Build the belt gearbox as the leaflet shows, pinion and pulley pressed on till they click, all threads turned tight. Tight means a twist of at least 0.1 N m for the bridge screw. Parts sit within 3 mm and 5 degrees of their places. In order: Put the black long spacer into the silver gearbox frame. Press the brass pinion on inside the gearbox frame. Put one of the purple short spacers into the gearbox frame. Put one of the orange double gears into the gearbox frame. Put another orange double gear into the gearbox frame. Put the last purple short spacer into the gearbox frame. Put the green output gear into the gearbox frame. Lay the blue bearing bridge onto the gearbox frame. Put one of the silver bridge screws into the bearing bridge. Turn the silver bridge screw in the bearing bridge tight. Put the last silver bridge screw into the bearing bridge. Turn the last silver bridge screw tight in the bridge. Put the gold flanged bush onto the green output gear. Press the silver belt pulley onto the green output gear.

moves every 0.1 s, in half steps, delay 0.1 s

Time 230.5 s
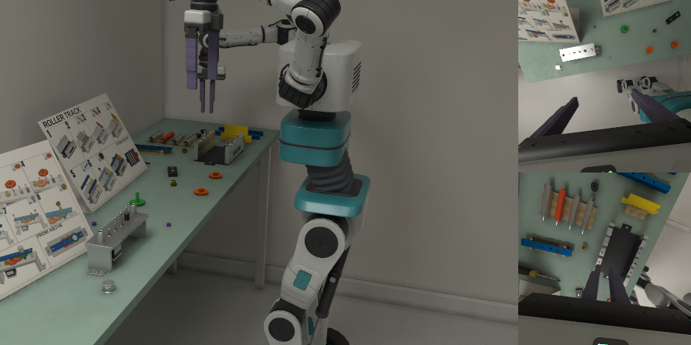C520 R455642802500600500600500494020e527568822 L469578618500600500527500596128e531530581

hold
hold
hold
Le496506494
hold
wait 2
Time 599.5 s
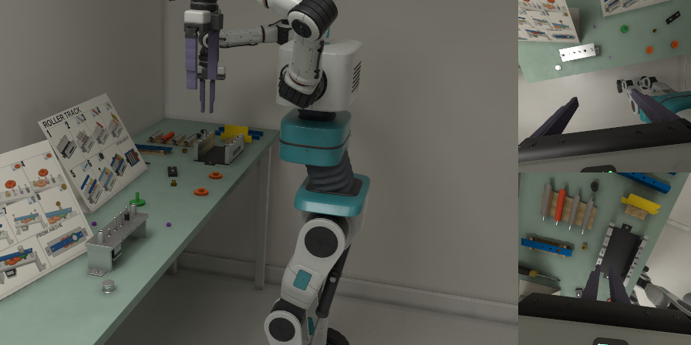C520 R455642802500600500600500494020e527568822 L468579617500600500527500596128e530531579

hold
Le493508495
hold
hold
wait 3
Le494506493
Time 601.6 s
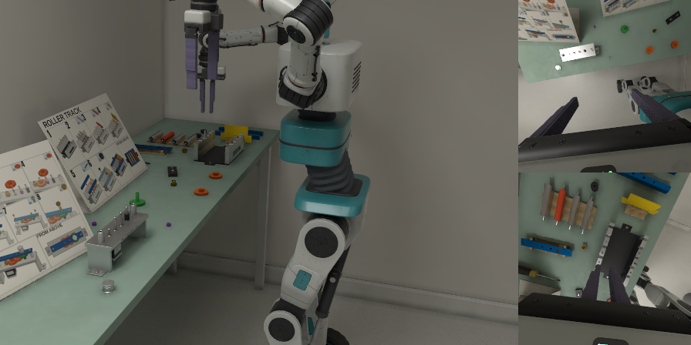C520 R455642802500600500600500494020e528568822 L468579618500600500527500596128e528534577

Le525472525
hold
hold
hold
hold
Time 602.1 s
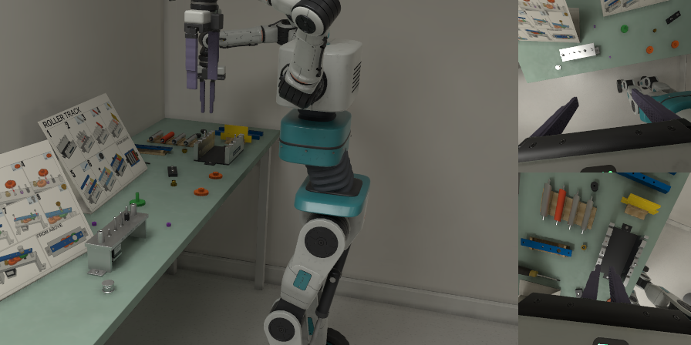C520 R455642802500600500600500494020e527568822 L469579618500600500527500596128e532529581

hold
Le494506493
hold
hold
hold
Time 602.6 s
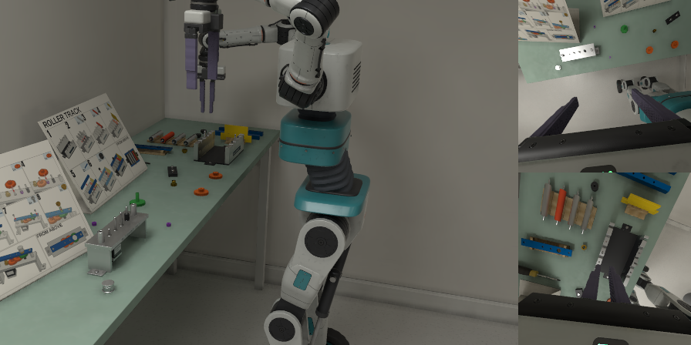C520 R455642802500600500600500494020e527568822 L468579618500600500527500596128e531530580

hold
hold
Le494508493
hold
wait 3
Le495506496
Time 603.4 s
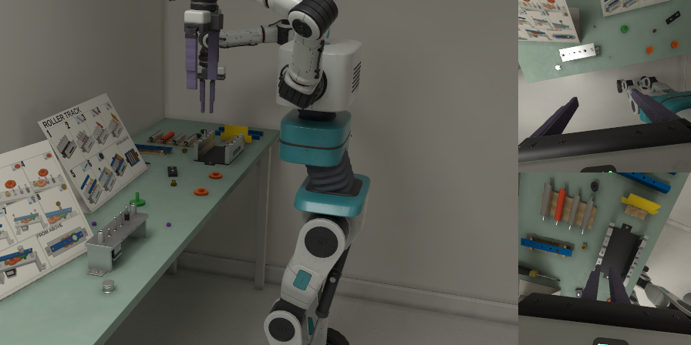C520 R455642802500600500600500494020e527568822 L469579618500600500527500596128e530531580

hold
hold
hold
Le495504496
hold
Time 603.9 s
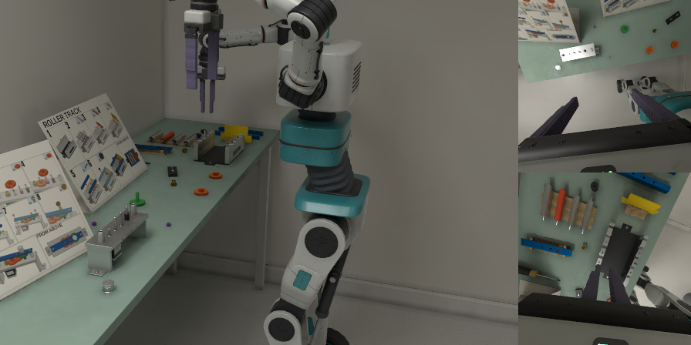C520 R455642802500600500600500494020e528568822 L468578618500600500527500596128e530532579

Le494508493
hold
hold
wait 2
Le495506496
hold
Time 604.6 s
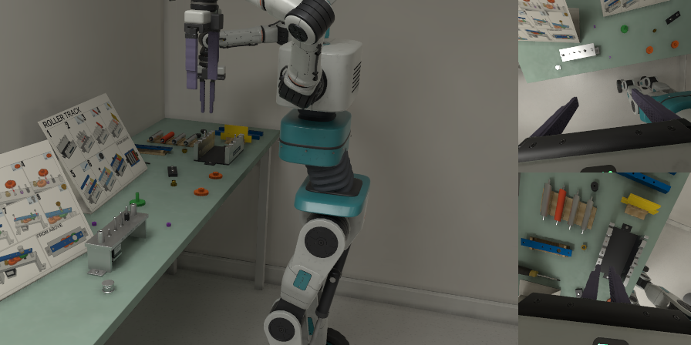C520 R455642802500600500600500494020e527568822 L469579618500600500527500596128e528533578

hold
hold
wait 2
Le514482514
Le527468525
Le524474522
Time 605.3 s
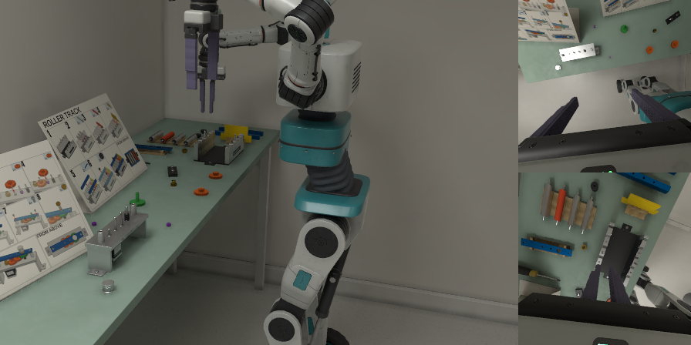C520 R455642802500600500600500494020e528568822 L468579617500600500527500596128e529533579

hold
hold
hold
hold
Le496506494
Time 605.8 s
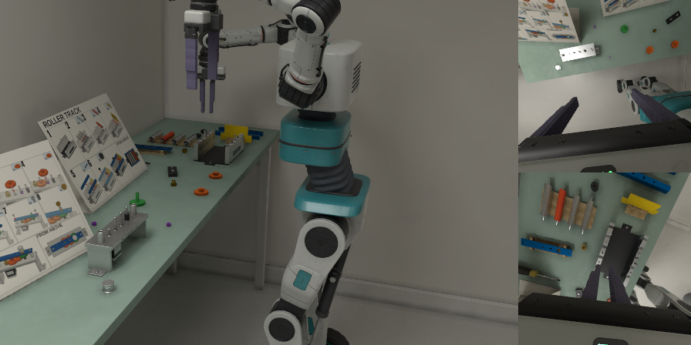C520 R455642802500600500600500494020e527568822 L468579617500600500527500596128e532529581

hold
hold
hold
hold
Le493506495
hold
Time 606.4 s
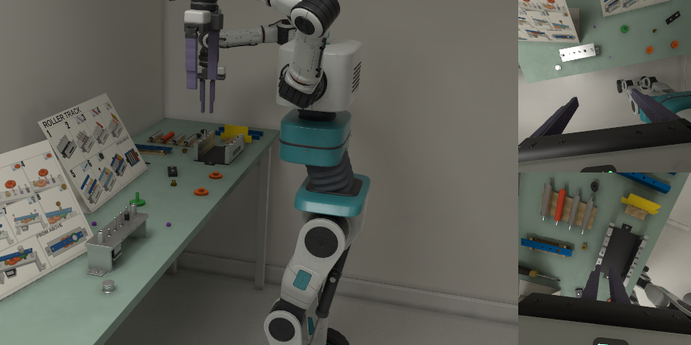C520 R455642802500600500600500494020e527568822 L469579618500600500527500596128e531530581

Le494508493
hold
hold
hold
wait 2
Le494508493
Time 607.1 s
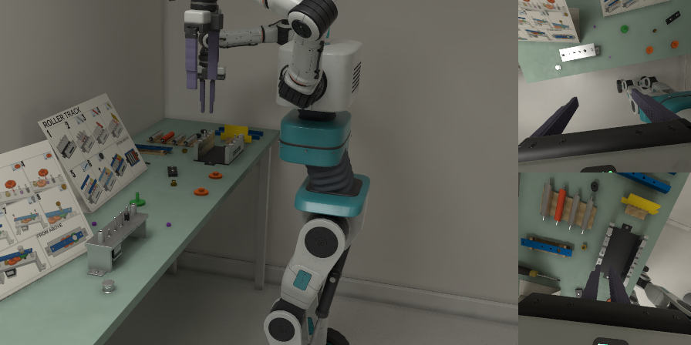C520 R455642802500600500600500494020e528568822 L469579618500600500527500596128e530532579

hold
hold
hold
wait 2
Le493506495
hold
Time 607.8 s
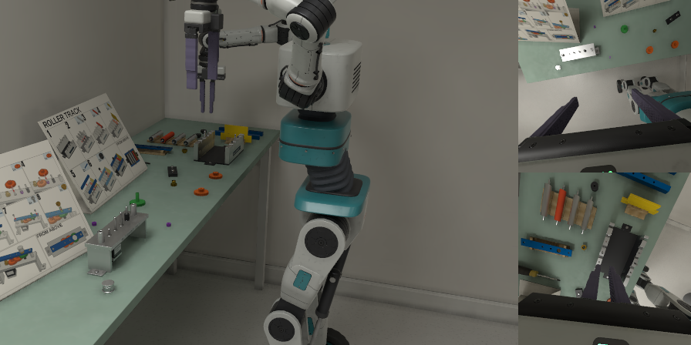C520 R455642802500600500600500494020e528568822 L468579618500600500527500596128e529533579

hold
hold
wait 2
Le493506495
hold
hold
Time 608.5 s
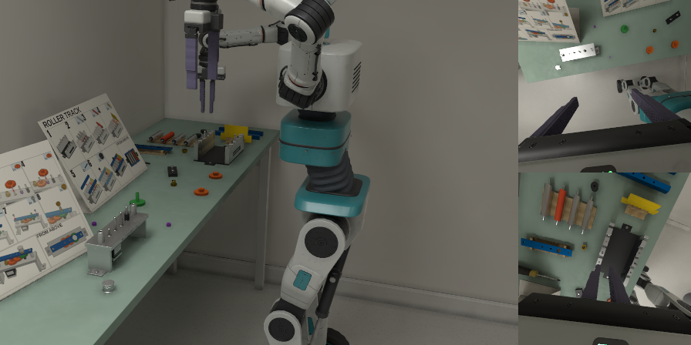C520 R455642802500600500600500494020e527568822 L469578618500600500527500596128e528534577

hold
hold
Le514484514
Le527470525
Le524474522
hold
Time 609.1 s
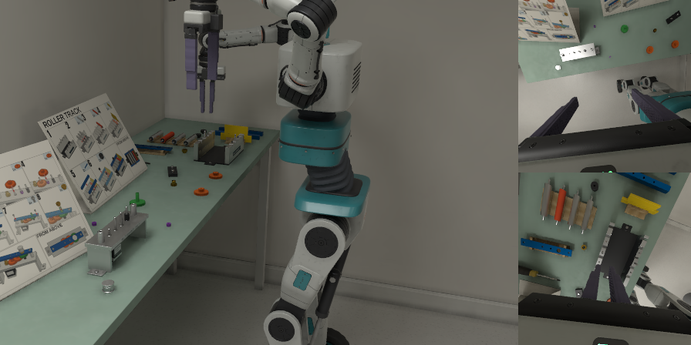C520 R455642802500600500600500494020e527568822 L468579617500600500527500596128e531531580

hold
hold
hold
hold
Le494508493
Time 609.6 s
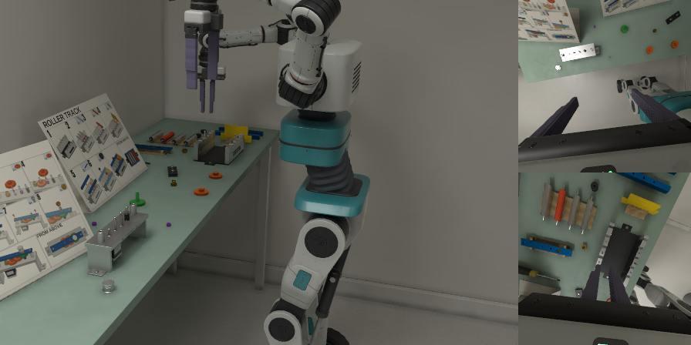C520 R455642802500600500600500494020e527568822 L469579618500600500527500596128e532529581

hold
hold
hold
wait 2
Le494506493
hold
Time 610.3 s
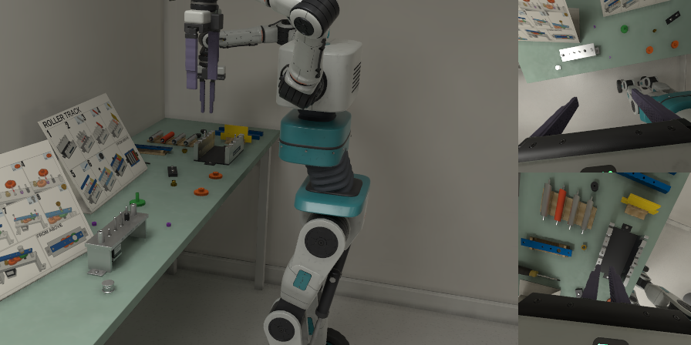C520 R455642802500600500600500494020e528568822 L468579618500600500527500596128e531530580

hold
hold
hold
Le495506496
hold
Le493506495
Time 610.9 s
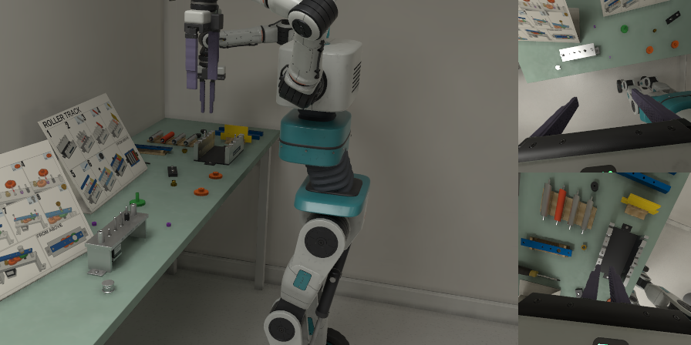C520 R455643802500600500600500494020e527568822 L469579618500600500527500596128e530532579

hold
hold
hold
hold
Le495506496
hold
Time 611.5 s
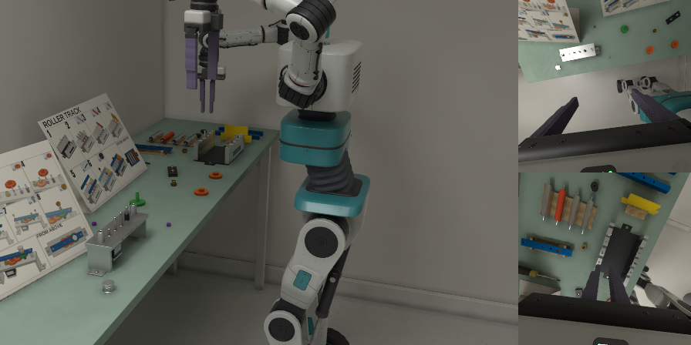C520 R455642802500600500600500494020e528568822 L468579618500600500527500596128e529533579

hold
hold
hold
hold
Le494506493
hold
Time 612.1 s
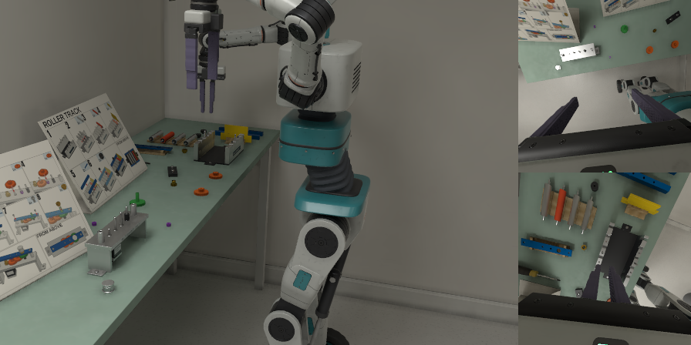C520 R455642802500600500600500494020e528568822 L469579618500600500527500596128e529533578

hold
hold
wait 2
Le512486513
Le525472525
Le523472524
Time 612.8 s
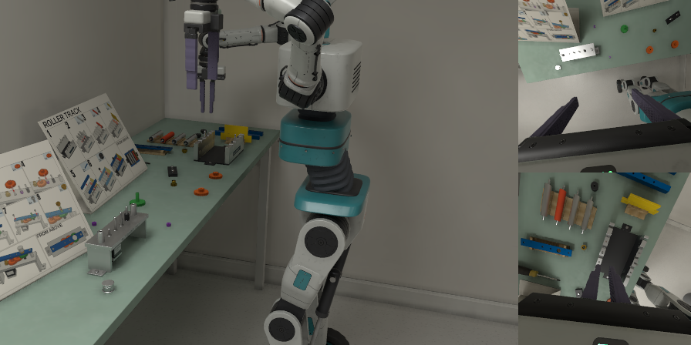C520 R455643802500600500600500494020e527568822 L468579617500600500527500596128e529533578

hold
hold
hold
hold
hold
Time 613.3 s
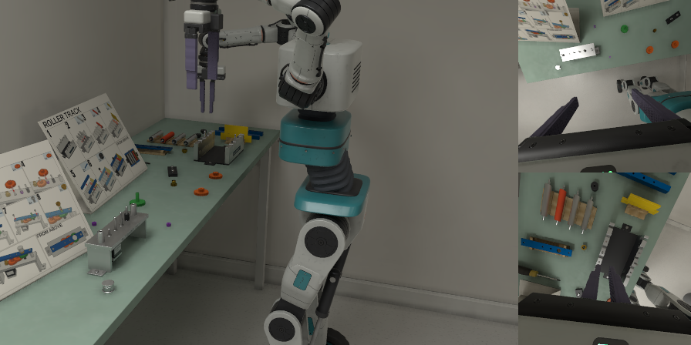C520 R455642802500600500600500494020e527568822 L468579617500600500527500596128e532529581

Le494508493
hold
hold
hold
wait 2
Le494506493
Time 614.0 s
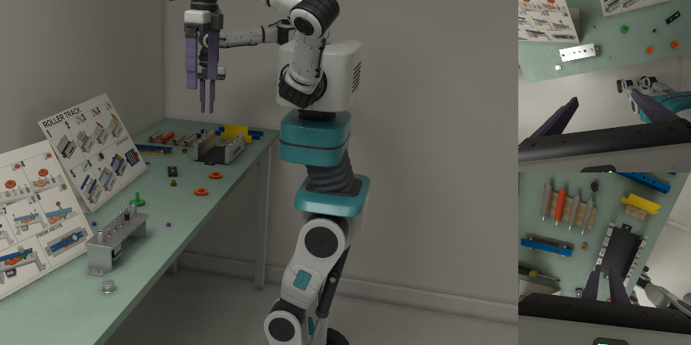C520 R455642802500600500600500494020e528568822 L469579618500600500527500596128e531530580

hold
hold
hold
hold
Le495506496
hold
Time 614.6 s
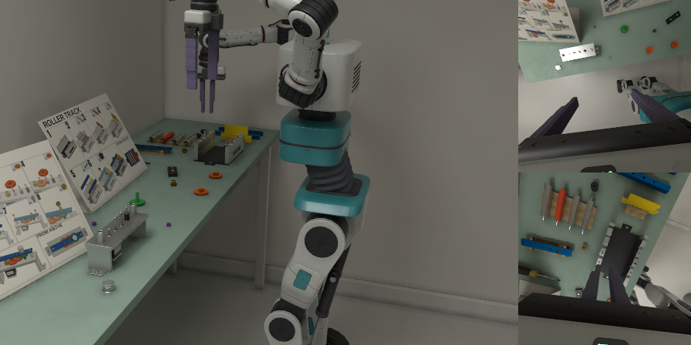C520 R455642802500600500600500494020e527568822 L469579618500600500527500596128e530531580

Le493508495
hold
hold
hold
hold
hold
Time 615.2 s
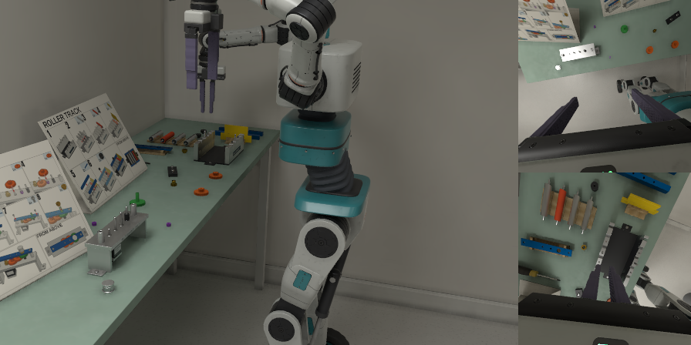C520 R455642802500600500600500494020e528568822 L468579618500600500527500596128e529533579

Le494506493
hold
hold
hold
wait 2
Le495506496
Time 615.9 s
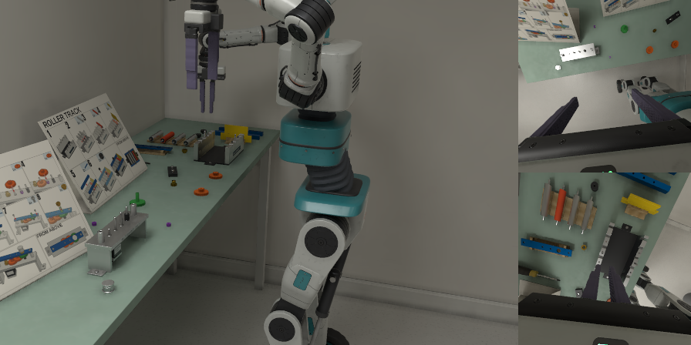C520 R455642802500600500600500494020e527568822 L469579618500600500527500596128e528533578

hold
hold
hold
hold
Le506492507
Le517478517
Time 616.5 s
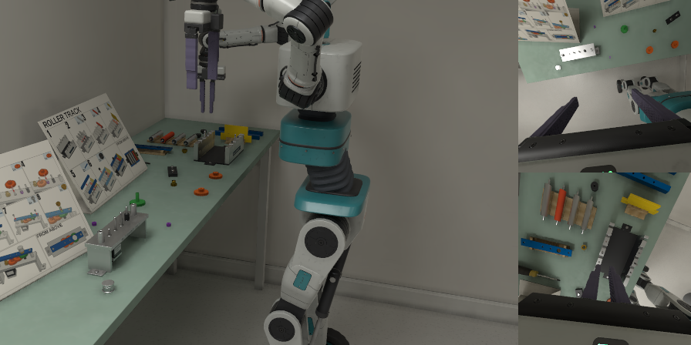C520 R455642802500600500600500494020e527568822 L468579618500600500527500596128e528534577

Le525472525
Le520478521
hold
hold
hold
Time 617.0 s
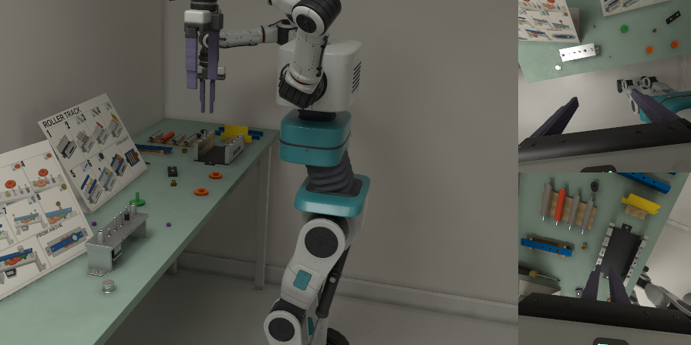C520 R455642802500600500600500494020e528568822 L469578618500600500527500596128e532529582

hold
Le496506494
hold
hold
hold
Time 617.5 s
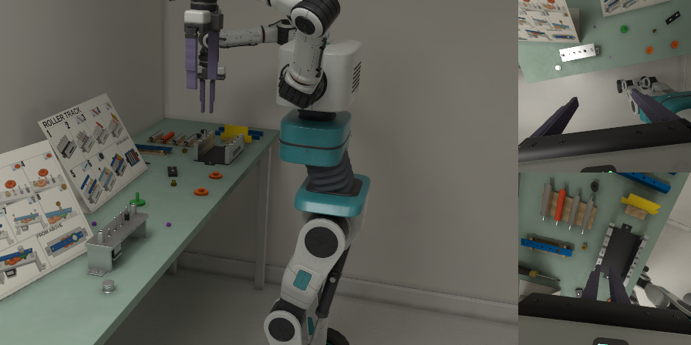C520 R455642802500600500600500494020e528568822 L468579618500600500527500596128e531530581

hold
Le494506493
hold
Le494508493
hold
hold
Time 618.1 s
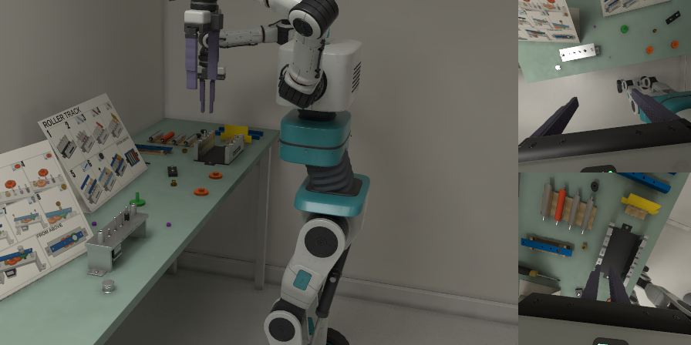C520 R455642802500600500600500494020e527568822 L469579618500600500527500596128e530531580

hold
hold
Le493506495
hold
hold
hold
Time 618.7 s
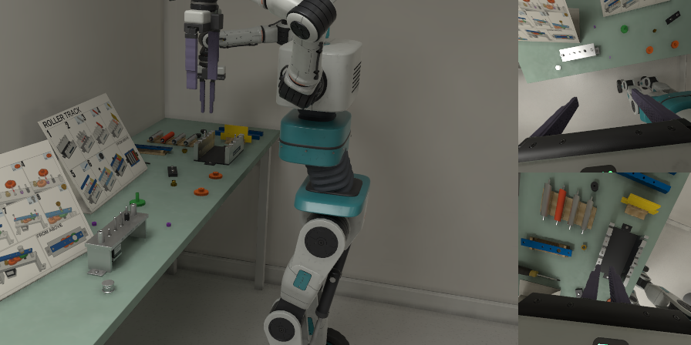C520 R455642802500600500600500494020e528568822 L468579618500600500527500596128e529532579

hold
hold
Le494508493
hold
hold
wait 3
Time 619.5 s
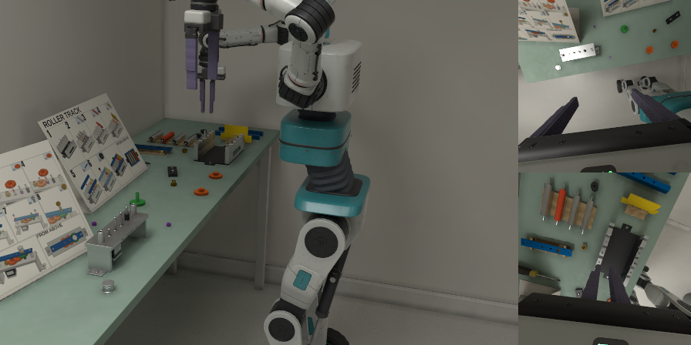C520 R455642802500600500600500494020e527568822 L469579618500600500527500596128e529533578

Le493506495
hold
hold
hold
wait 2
Le516482515
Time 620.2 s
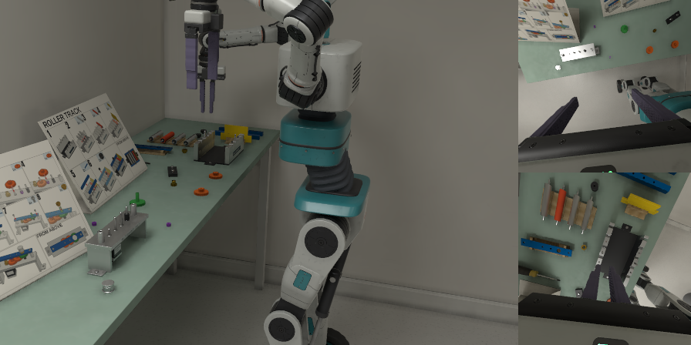C520 R455642802500600500600500494020e527568822 L469579618500600500527500596128e528534577

Le528468528
Le524474522
hold
hold
hold
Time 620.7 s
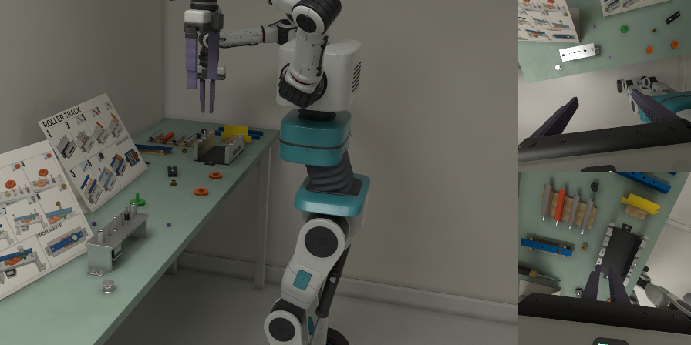C520 R455642802500600500600500494020e527568822 L469579618500600500527500596128e532529581

hold
hold
hold
Le494508493
hold
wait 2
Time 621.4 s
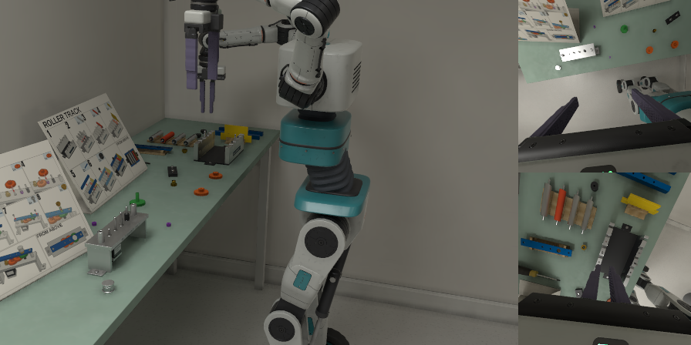C520 R455642802500600500600500494020e527568822 L468579618500600500527500596128e531530581

hold
Le495506496
hold
Le494506493
hold
hold
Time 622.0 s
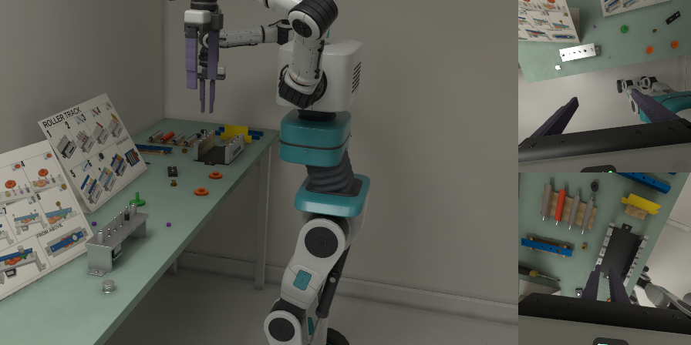C520 R455642802500600500600500494020e528568822 L469578618500600500527500596128e530531580

hold
hold
hold
Le495506496
hold
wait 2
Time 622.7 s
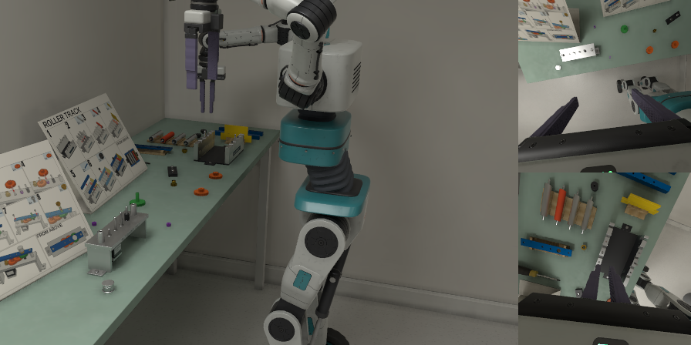C520 R455642802500600500600500494020e528568822 L468579618500600500527500596128e530532579

hold
Le493506495
hold
hold
hold
Le493506495
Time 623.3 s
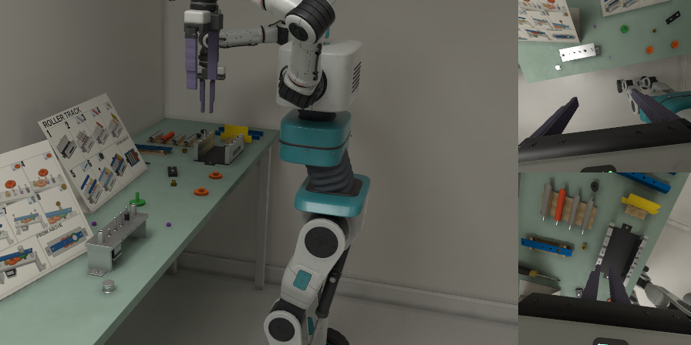C520 R455642802500600500600500494020e527568822 L468579617500600500527500596128e529533578

hold
hold
hold
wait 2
Le512484513
Le525470525
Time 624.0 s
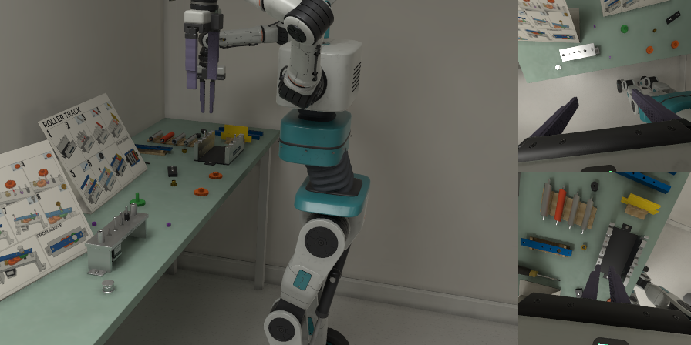C520 R455642802500600500600500494020e527568822 L468579618500600500527500596128e528534578

Le524474522
hold
hold
hold
hold
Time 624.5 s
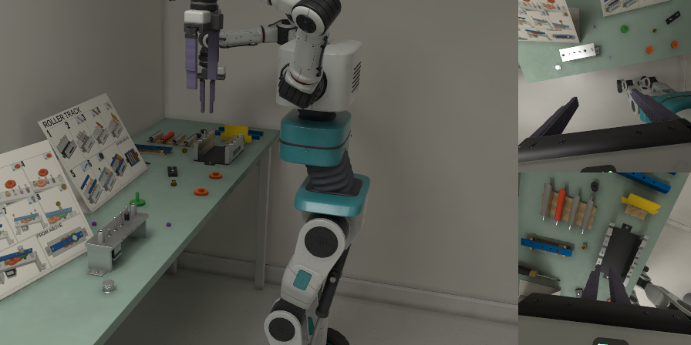C520 R455642802500600500600500494020e527568822 L468579617500600500527500596128e532529581

hold
Le492508493
hold
hold
hold
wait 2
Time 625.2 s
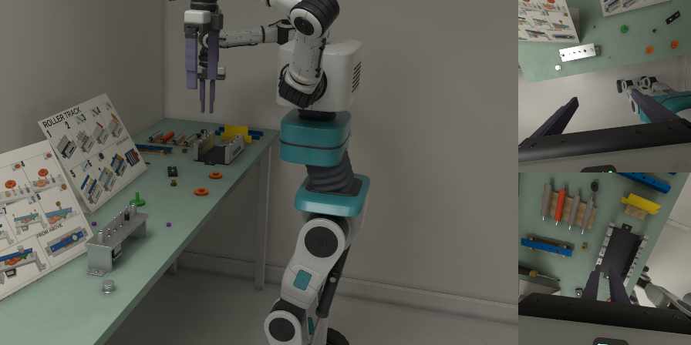C520 R455642802500600500600500494020e527568822 L469579618500600500527500596128e531530580

Le494508493
hold
hold
hold
hold
Le495506496
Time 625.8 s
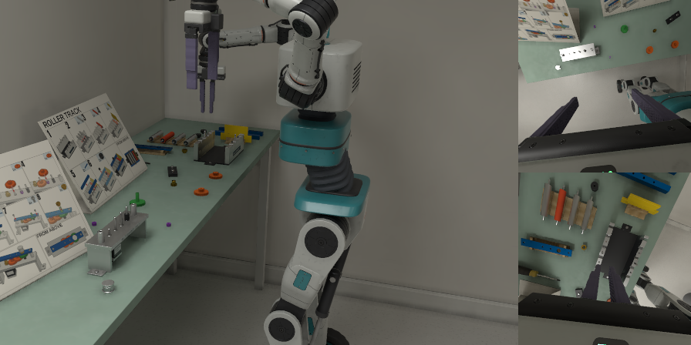C520 R455642802500600500600500494020e527568822 L469579618500600500527500596128e530531580

hold
Le493506495
hold
hold
hold
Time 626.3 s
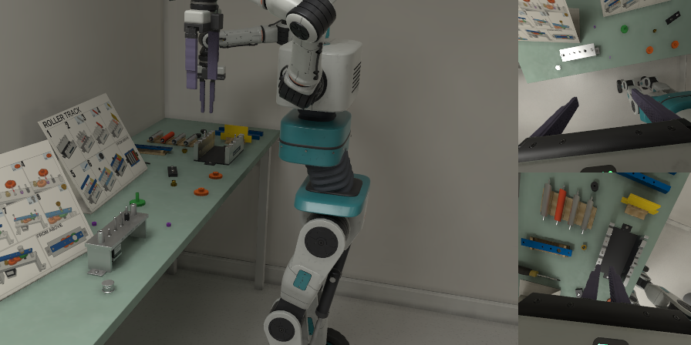C520 R455642802500600500600500494020e528568822 L468579618500600500527500596128e529533579

hold
Le493506495
hold
hold
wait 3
Le493506495
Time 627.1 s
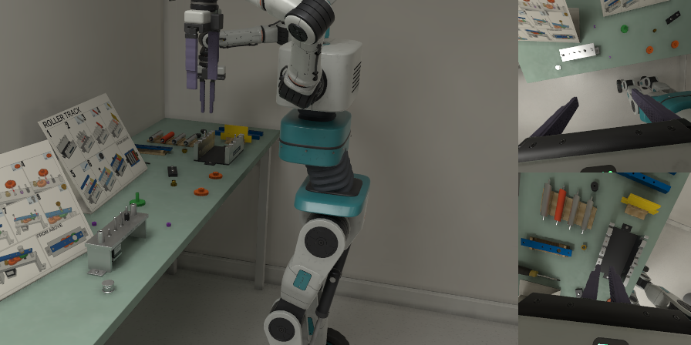C520 R455642802500600500600500494020e527568822 L469579618500600500527500596128e528533578

hold
hold
hold
hold
Le514484514
Le527470525
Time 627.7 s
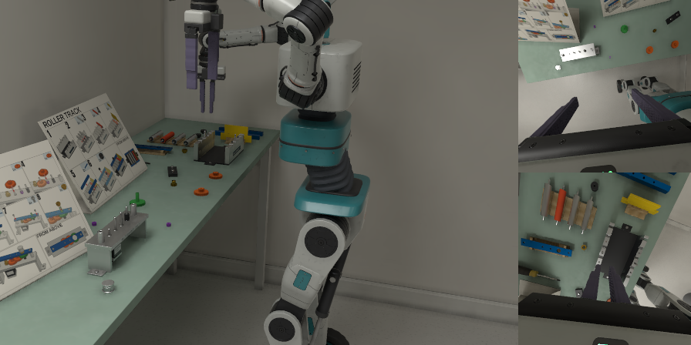C520 R455642802500600500600500494020e527568822 L468579618500600500527500596128e528534577

Le523474524
hold
hold
hold
hold
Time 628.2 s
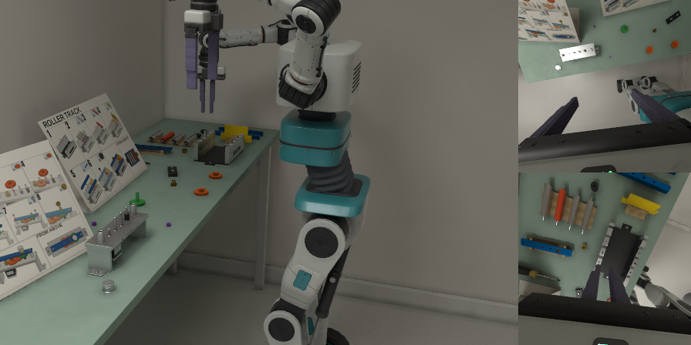C520 R455642802500600500600500494020e528568822 L468579618500600500527500596128e532529581

hold
Le494506493
hold
hold
hold
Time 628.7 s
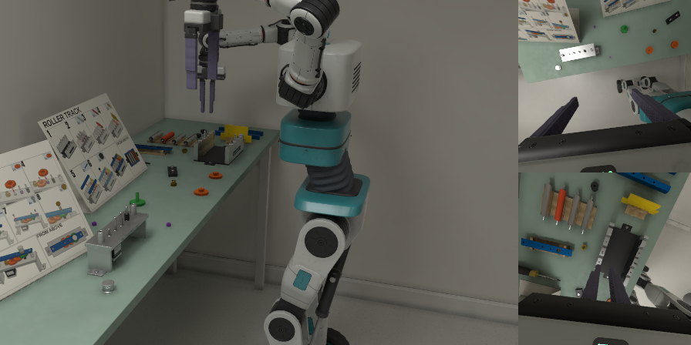C520 R455642802500600500600500494020e528568822 L468579618500600500527500596128e531530580

hold
hold
Le494508493
hold
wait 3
Le495506496
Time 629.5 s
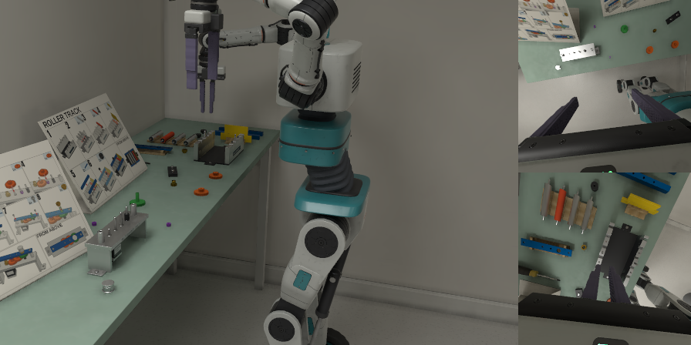C520 R455642802500600500600500494020e527568822 L469579618500600500527500596128e530531580

hold
Le494506493
hold
hold
hold
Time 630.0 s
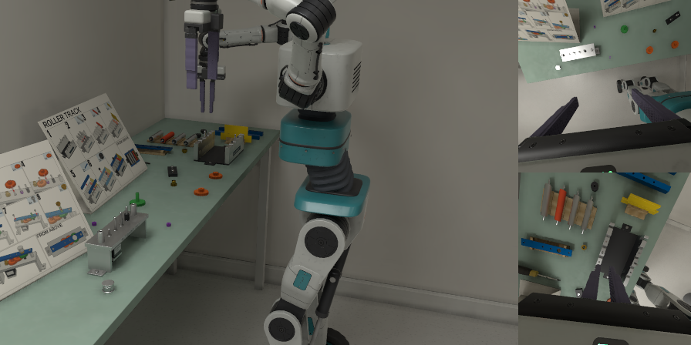C520 R455642802500600500600500494020e527568822 L468578618500600500527500596128e529533579

hold
hold
hold
Le493508495
hold
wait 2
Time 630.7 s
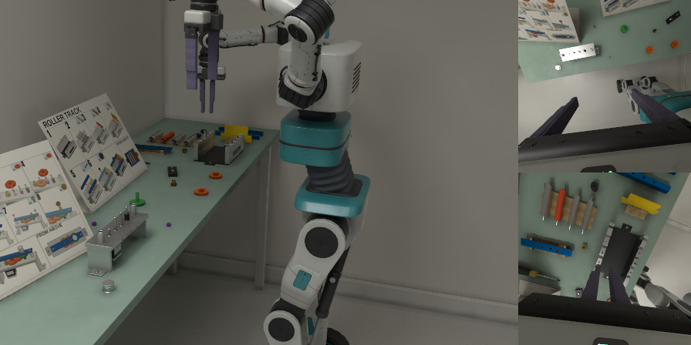C520 R455642802500600500600500494020e528568822 L468579617500600500527500596128e528534578

hold
hold
hold
Le493506495
hold
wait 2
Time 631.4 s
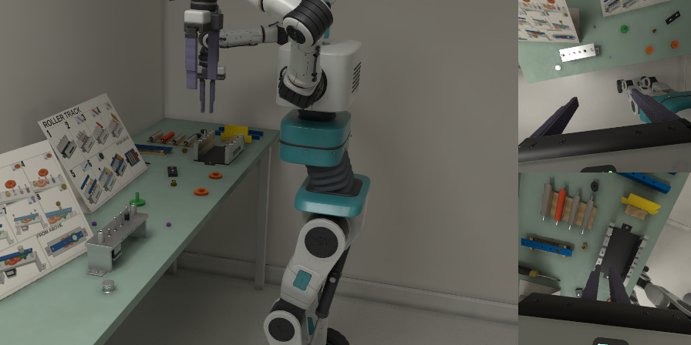C520 R455642802500600500600500494020e528568822 L468579618500600500527500596128e528534577

hold
hold
Le515484512
Le527470525
Le525472525
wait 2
